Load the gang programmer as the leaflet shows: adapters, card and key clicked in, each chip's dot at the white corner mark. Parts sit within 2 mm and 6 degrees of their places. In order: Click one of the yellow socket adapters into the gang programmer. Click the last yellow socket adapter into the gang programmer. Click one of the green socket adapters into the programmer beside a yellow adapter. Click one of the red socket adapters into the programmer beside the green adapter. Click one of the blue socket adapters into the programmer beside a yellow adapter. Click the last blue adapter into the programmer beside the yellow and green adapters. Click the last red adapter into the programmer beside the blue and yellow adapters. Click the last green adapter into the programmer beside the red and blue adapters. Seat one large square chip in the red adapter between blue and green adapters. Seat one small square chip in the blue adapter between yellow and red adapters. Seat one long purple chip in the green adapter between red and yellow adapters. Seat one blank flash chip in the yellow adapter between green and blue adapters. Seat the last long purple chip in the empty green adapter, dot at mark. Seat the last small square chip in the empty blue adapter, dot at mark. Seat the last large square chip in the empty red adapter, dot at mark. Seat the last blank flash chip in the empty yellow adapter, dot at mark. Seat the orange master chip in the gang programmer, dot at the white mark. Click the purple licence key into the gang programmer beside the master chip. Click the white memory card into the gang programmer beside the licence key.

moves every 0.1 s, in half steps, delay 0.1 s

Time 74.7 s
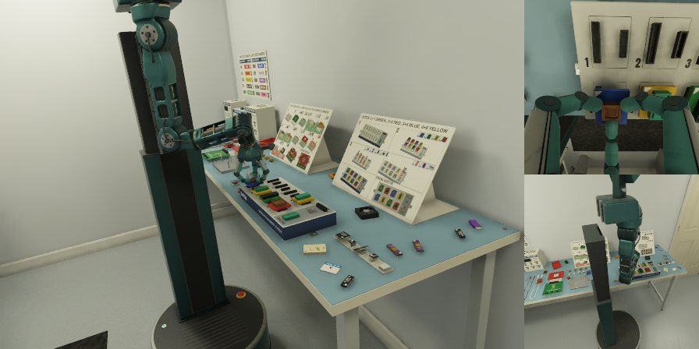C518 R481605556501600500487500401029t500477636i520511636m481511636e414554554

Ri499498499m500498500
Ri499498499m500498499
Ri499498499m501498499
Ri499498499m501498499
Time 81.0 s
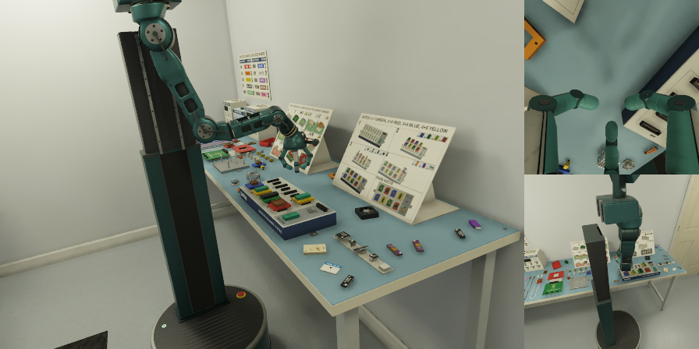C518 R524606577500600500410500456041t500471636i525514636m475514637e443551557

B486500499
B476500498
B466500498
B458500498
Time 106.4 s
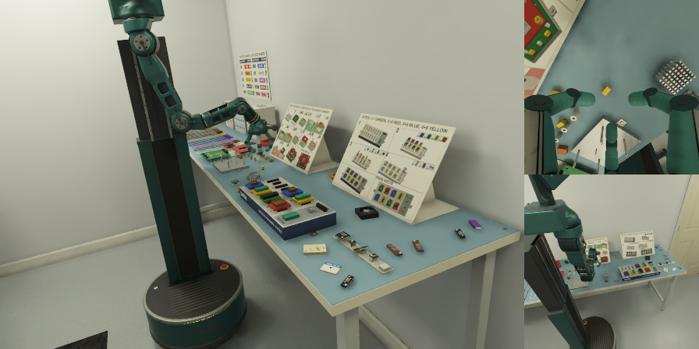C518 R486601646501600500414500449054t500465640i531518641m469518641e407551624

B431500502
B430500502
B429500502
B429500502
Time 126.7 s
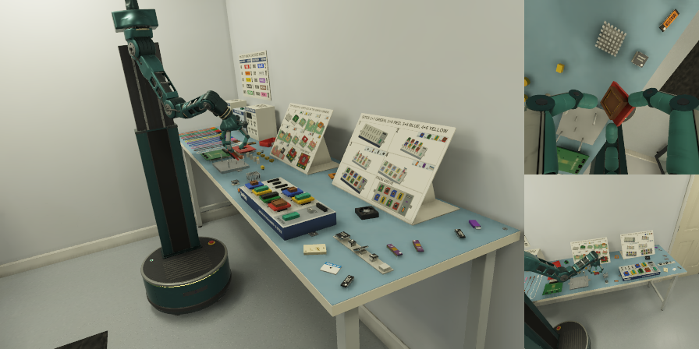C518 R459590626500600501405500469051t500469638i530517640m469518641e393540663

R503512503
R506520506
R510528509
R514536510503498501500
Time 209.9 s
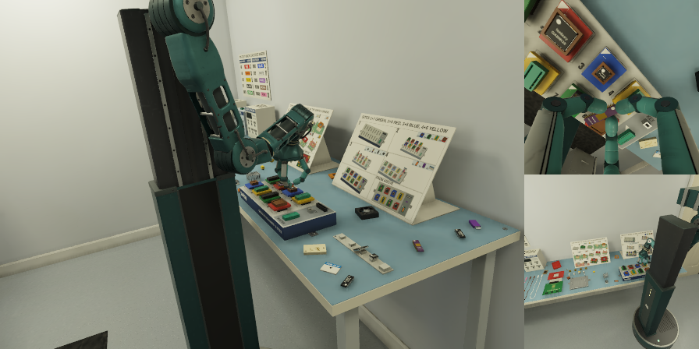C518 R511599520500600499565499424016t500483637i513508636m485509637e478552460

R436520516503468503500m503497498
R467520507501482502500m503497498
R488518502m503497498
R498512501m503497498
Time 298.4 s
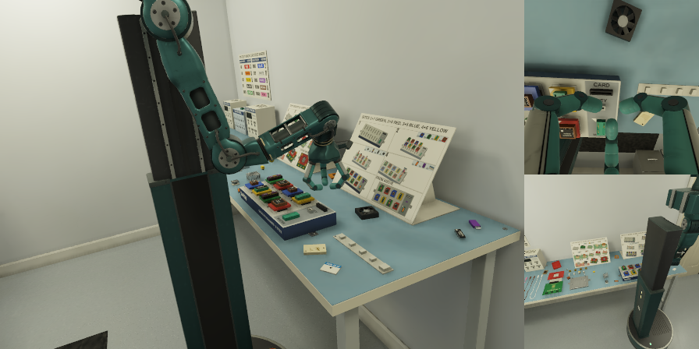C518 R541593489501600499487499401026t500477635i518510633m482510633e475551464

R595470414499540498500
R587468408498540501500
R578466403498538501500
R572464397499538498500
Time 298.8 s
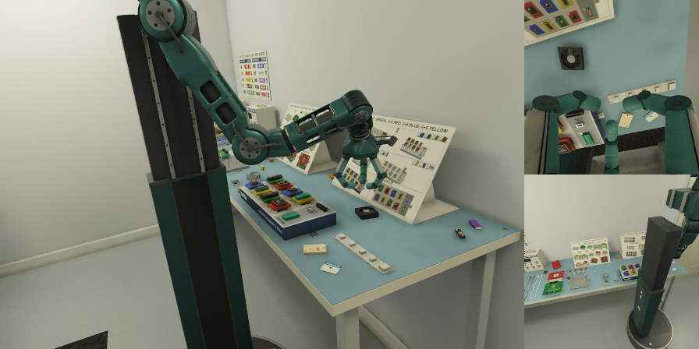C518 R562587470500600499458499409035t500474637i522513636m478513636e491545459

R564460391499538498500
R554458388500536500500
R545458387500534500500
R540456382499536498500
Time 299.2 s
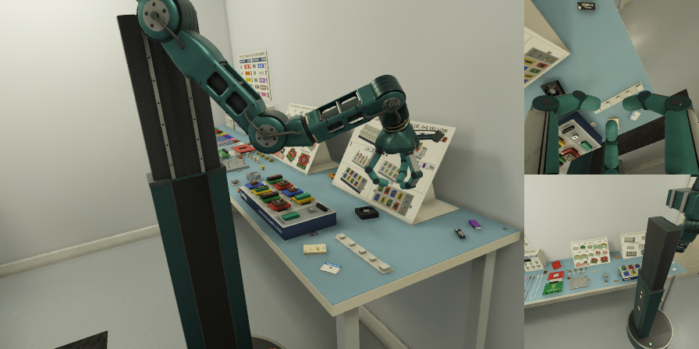C518 R576578446499600499434499425035t500474637i523513636m478513636e502536448

R533456383499536498500
R524454380499536498500
R516452380500534500500
R508452383500532500500
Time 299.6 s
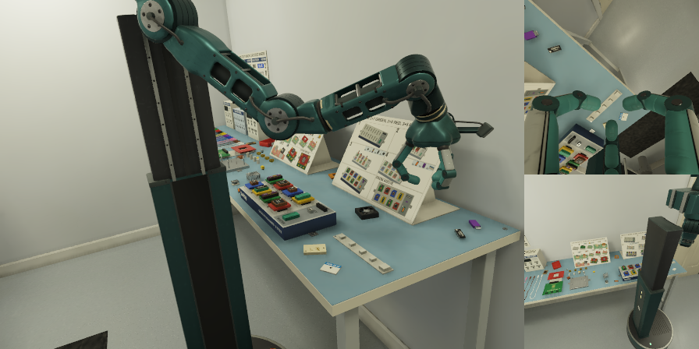C518 R583569419499600500416499446035t500474637i523513636m478513636e509526436

R500454390499530498500
R496462408499526498500
R495470430499520498500
R495480455498512501500
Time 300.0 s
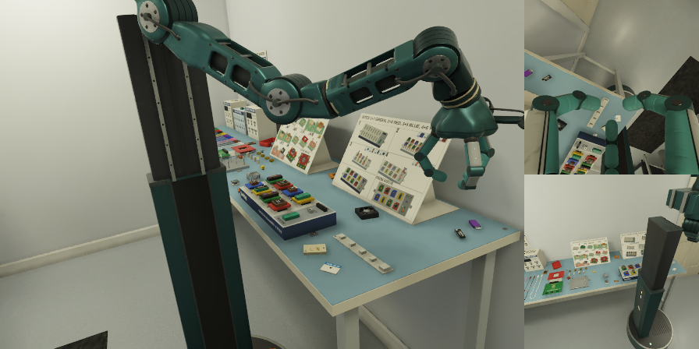C518 R583559395500600501406500467035t500474637i523513636m478513636e512515423

R498490477498506501500
R499496492
hold
hold
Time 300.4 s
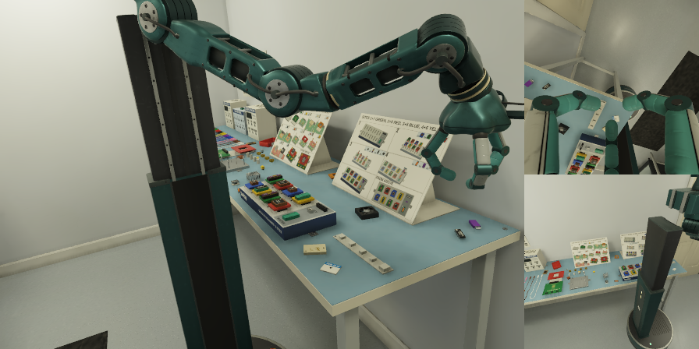C518 R582556389500600500404500473035t500474637i523513636m478513636e512512420

B500500501
B502500508
B506500521
R503500501 B510500536
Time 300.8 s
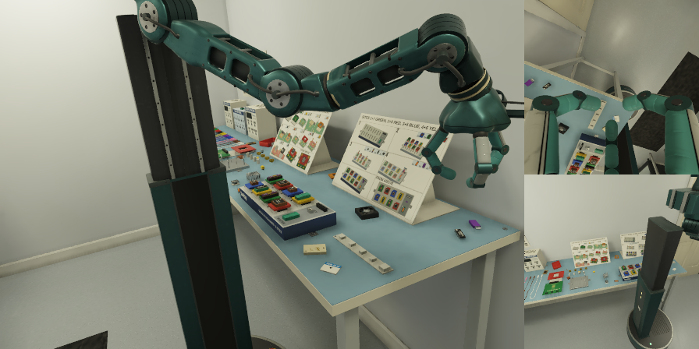C518 R584556391500600500404500471035t500474637i523513636m478513636e512512420

R504502501 B513501549
R504502501 B515501559
R503502503 B517501566
B519501570
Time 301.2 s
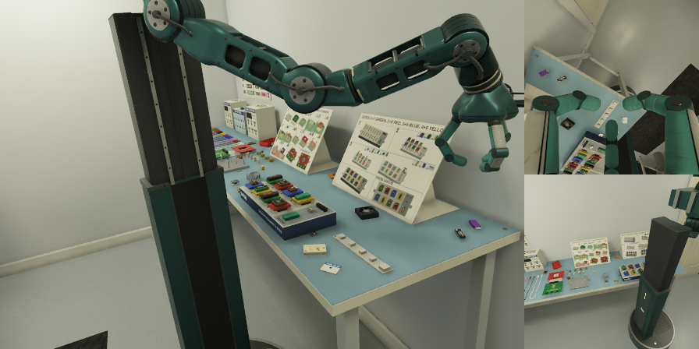C518 R599556409500600500410500456035t500474637i523513636m478513636e523512426

B519501571
B518501569
B517501563
B515501555
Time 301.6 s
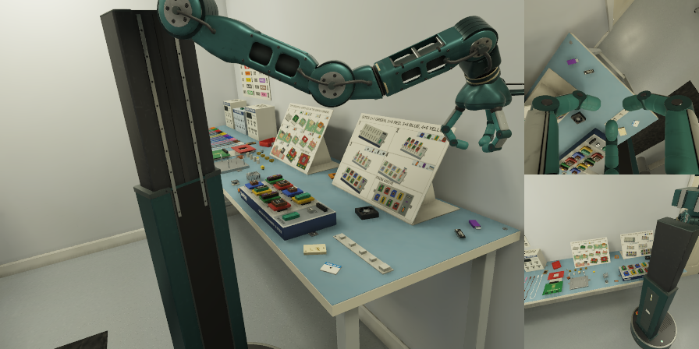C518 R614556437500600500421500438035t500474637i523513636m478513636e536512437

B512501544
R499498498 B508501531
B504500516
R497498497
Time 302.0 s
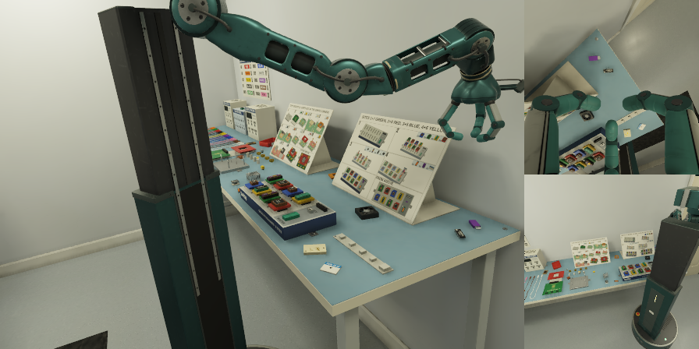C518 R621556454499600500430499429035t500474637i523513636m478513636e544512446

hold
hold
hold
R502500499
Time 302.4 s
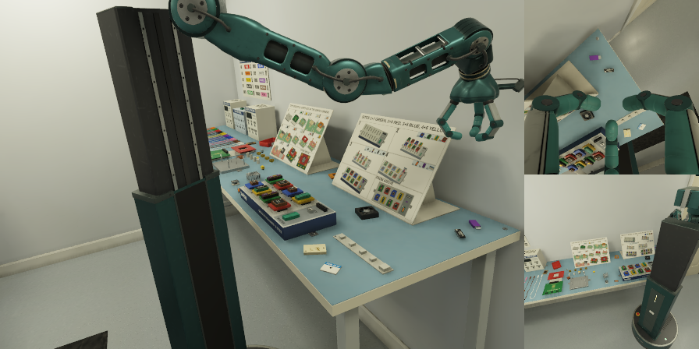C518 R620556453500600500430500429035t500474637i523513636m478513636e544512446

hold
hold
hold
hold
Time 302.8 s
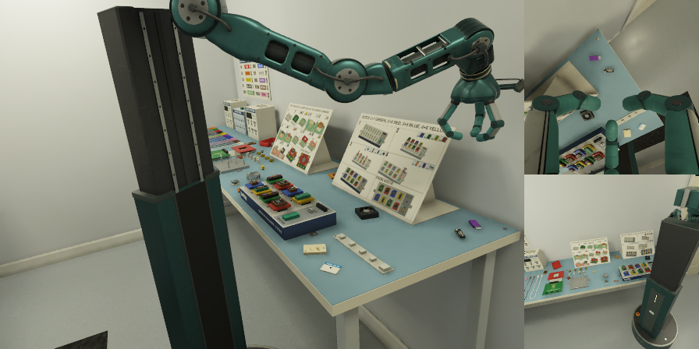C518 R621556453500600500430500429035t500474637i523513636m478513636e544512446

R500506500
R500516500e500516500
R500528500e500530500
R500536500e500538500
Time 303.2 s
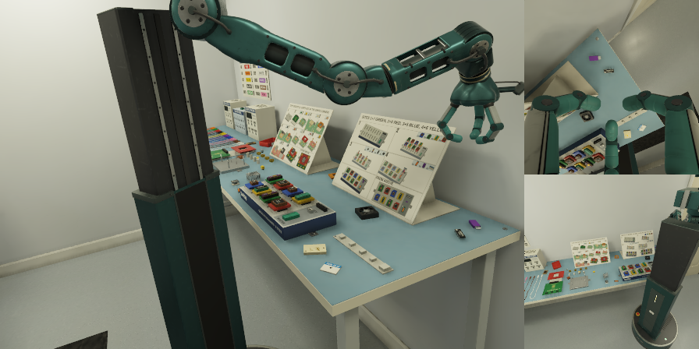C518 R620559453500600500430500429035t500474637i523513636m478513636e544513446

R500542500e500540500
R500550500e498542501
R500546500e500542500
R500542500e500542500
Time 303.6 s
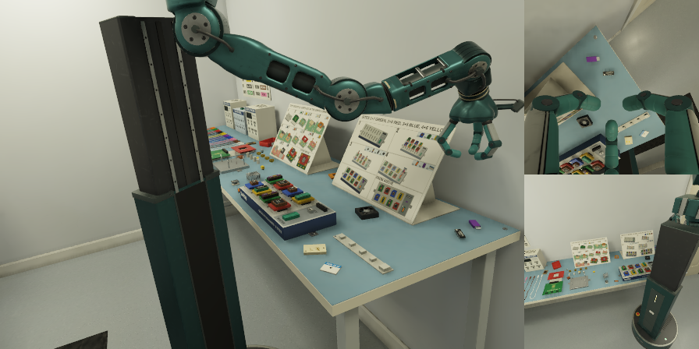C518 R621569453500600500430500429035t500474637i523513636m478513636e544522446

R500540500e500542500
R500542500e500542500
R500540500e500542500
R500542500e500542500
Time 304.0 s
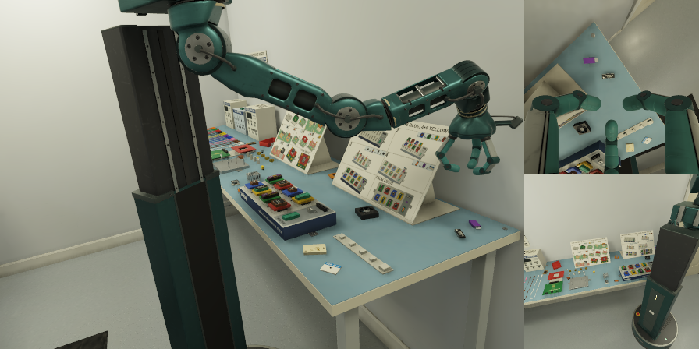C518 R621578453500600500430500429035t500474637i523513636m478513636e544532446

R500542500e500542500
R500542500e500542500
R500540500e500542500
R499540498e500542500
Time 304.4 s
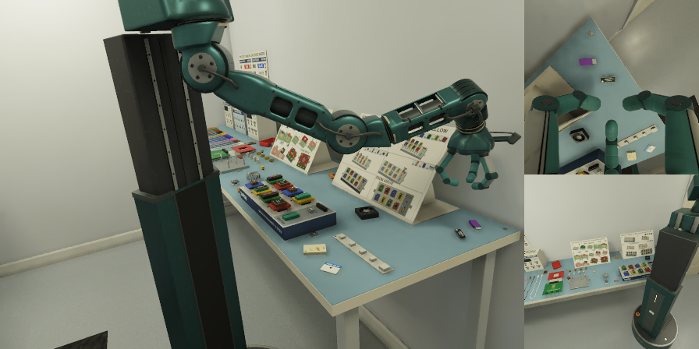C518 R621587453500600500430500429035t500474637i523513636m478513636e544541446

R499542498e500542500
R500542500e500542500
R498542501e500542500
R500536500e500540500
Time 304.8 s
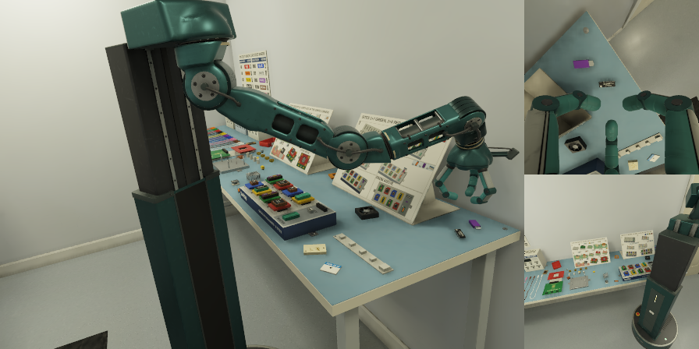C518 R621597453500600500430500429035t500474637i523513636m478513636e544550446

R500536500e500540500
R500534500e500540500
R500526500e502534499
R500514500e502520499
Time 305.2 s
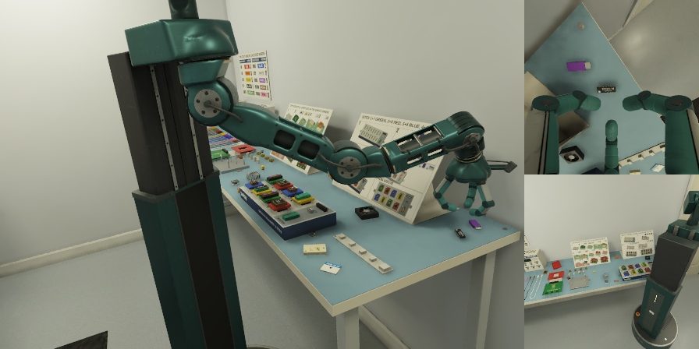C518 R620605453500600500430500429035t500474637i523513636m478513636e544559446

hold
hold
hold
hold
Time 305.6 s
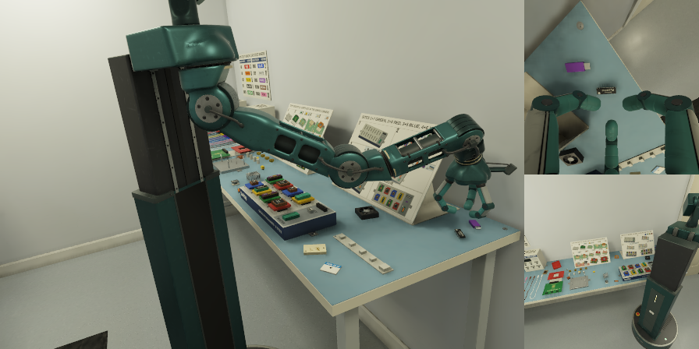C518 R621605453500600500430500429035t500474637i523513636m478513636e544562446

R501502502500498500500
R503504503
R505508507500496500500
R506514511500492500500
R506526511500492500500
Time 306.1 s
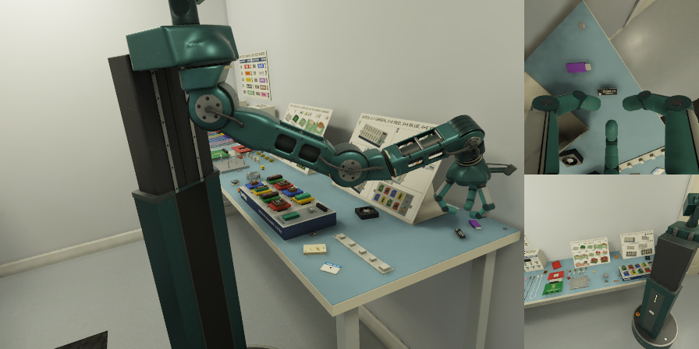C518 R621606454500600500431500428035t500474637i523513636m478513636e545561446

R505536509499494498500
R503542503
R500542500
R500532500
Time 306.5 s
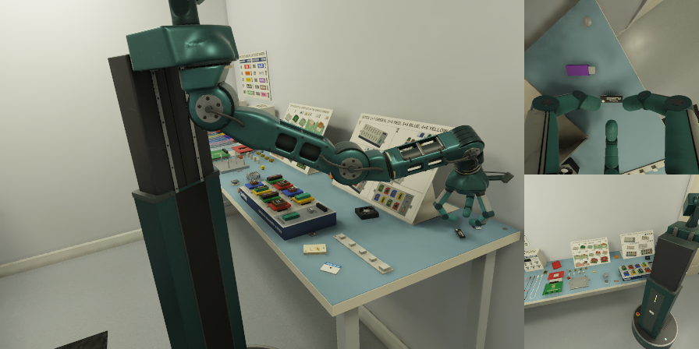C518 R622614456500600500434500424035t500474637i523513636m478513636e545560447

R500522500
R500512500
hold
hold
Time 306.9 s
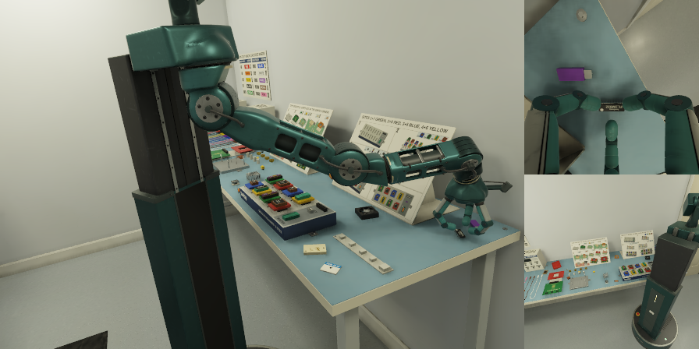C518 R622619456500600500434500425035t500474637i523513636m478513636e545561447

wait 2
R500508500
R498516501
R498518501
R498516501503500501500
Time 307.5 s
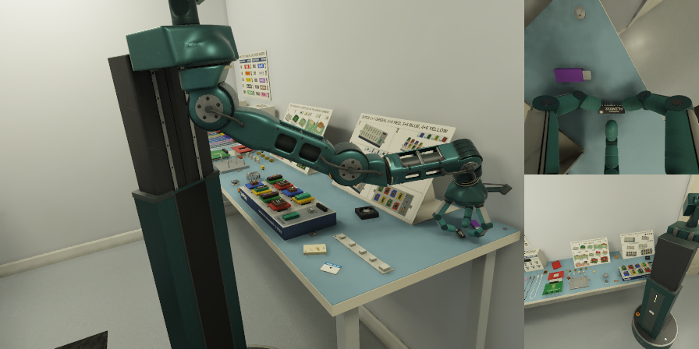C518 R622621456500600500434500425035t500474637i523513636m478513636e545561447

R499510498
R501502497500500500500
R500500500
Rt500504500i498499500m502499500
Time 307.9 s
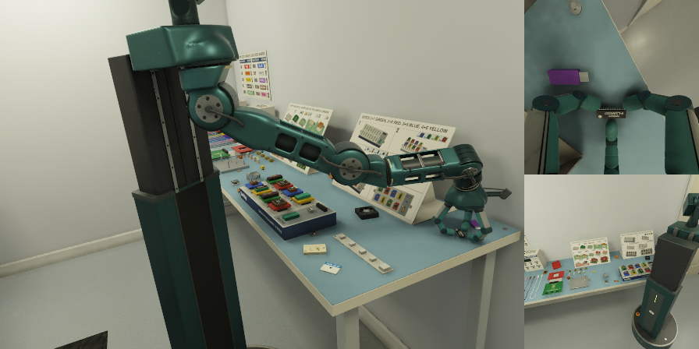C518 R622623456500600501434500425035t500474637i523513636m478513636e545560447

Rt500506500i493496500m507496500
Ri491495500m509495500
Rt500504500i496498500m504498500
Rt500503500i496498500m504498500
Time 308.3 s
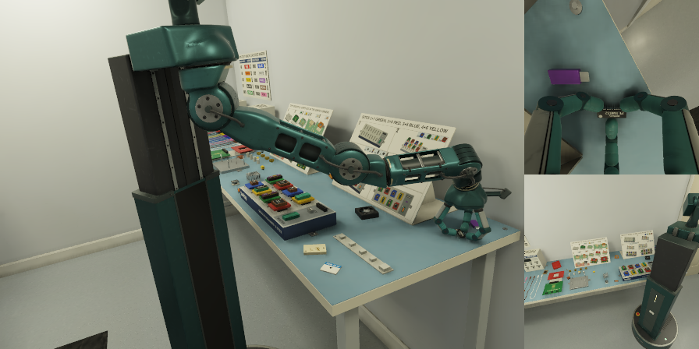C518 R622623456500600500434500425024t500479637i518510637m482510637e545561447

Rt500503500i500500499m500500499
Rt500504500
Rt500500498i497498498m503498498
Rt500500498
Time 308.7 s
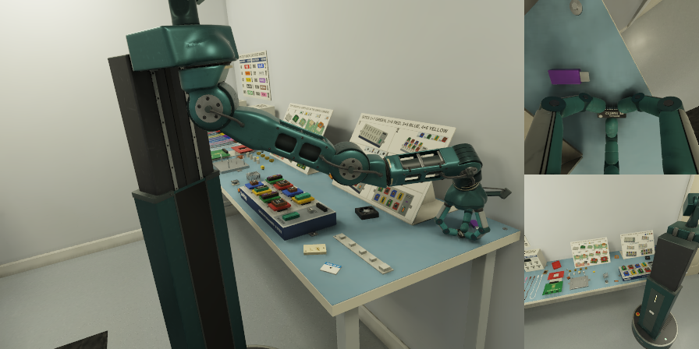C518 R622623456500600500434500425021t500482637i516509636m483510637e545561447

Rt500500498i496498498m505497498
hold
Ri496498499
hold
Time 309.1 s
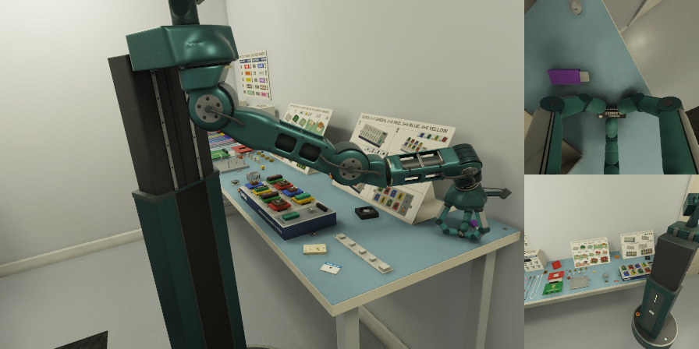C518 R622623456500600500434500425020t500482636i516509636m483510636e545561447

R500498500
R500490500i497498498
R500476500
R501448502
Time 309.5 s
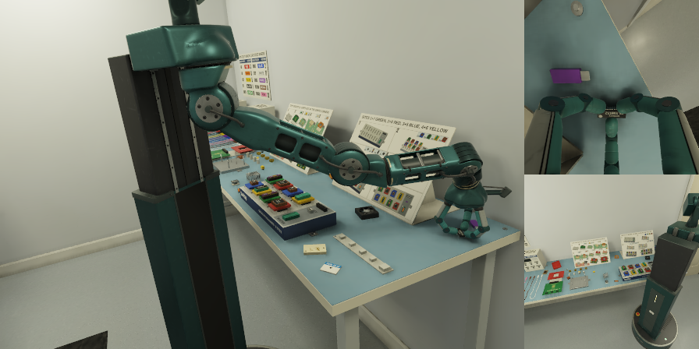C518 R622621456500600500434500425020t500482636i515509637m483510637e545561447

R502426506
R501418521
R498424537499502503500
R495444546497504503500
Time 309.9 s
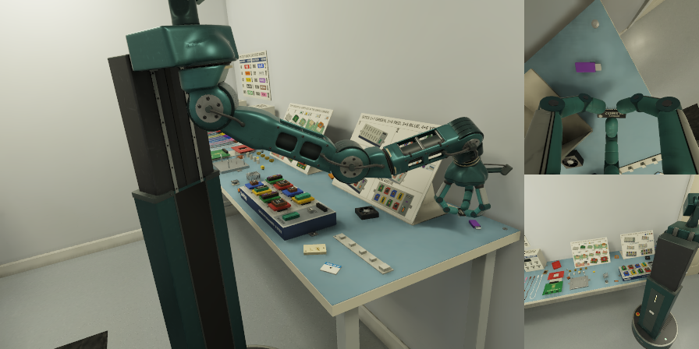C518 R622606459500600500434500425020t500482635i515509637m483510637e545560448

R495464546
R495480535
R498490520498502501500
R499498509
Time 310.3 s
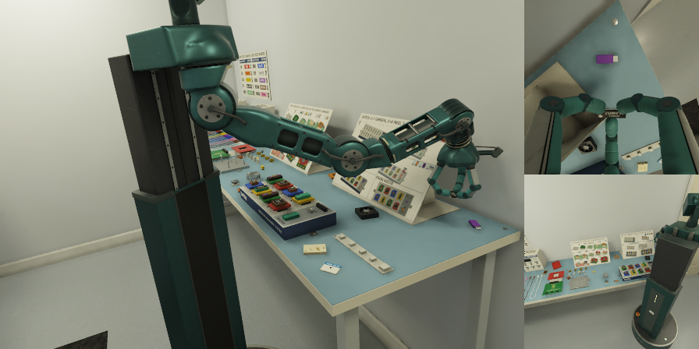C518 R621599468499600499433498426020t500482635i515509637m483510637e546558453

hold
hold
R500500500 B498500499
B493500495
B486500489
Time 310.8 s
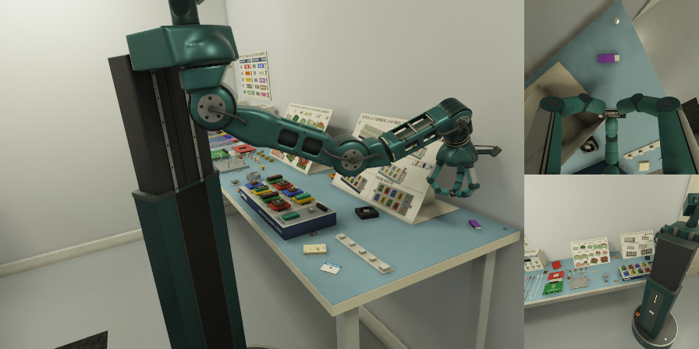C518 R621599468498600498432498426020t500482635i515509637m483510637e546558454

B479500483
B472501477
B465501472
R497498499 B459501469
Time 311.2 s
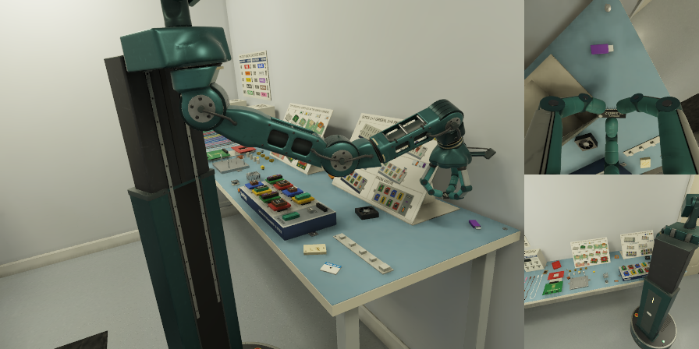C518 R615599466498600498429498430020t500482635i515509637m483510637e539558456

B453502465
B448502460
R498498501 B443502457
B439503454
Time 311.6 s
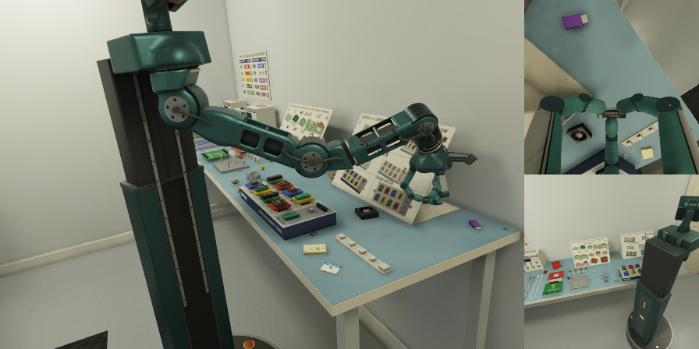C518 R599599462498600499422498438020t500482635i515509637m483510637e522558460

B436503451
R500500500 B433503450
B431503449
B429504447
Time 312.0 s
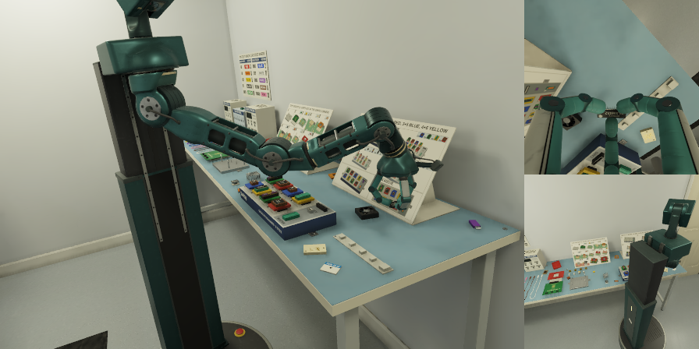C518 R576598460498600499413498450020t500482635i515509637m483510637e500558469

B429504446
B430504448
B431504449
B432503450
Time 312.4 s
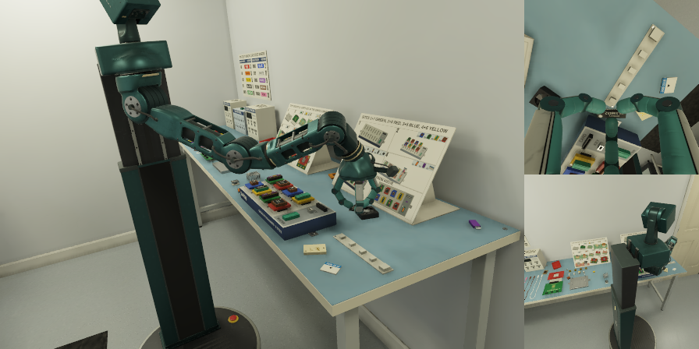C518 R550598461498600499406498465020t500482635i515509637m483510637e478558483

B435503453
B438503454
B442503456
B447502461
